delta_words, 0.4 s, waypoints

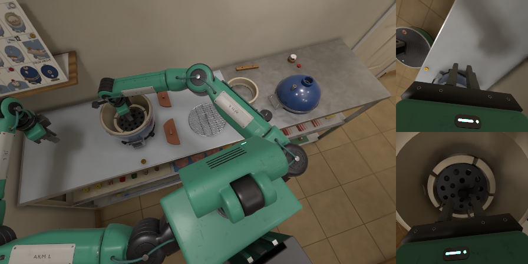R -353 805 461, 3 100 1, -48 0 88, 40. L -570 662 280, 0 100 0, -67 1 74, 19. Base. Camera 940, -1 91 41, 100 1 0

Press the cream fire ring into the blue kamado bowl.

R right 120 up 85 away 58 tipnear 1 ccw 16 tipleft 2 L up 3 tipaway 0 B500500500
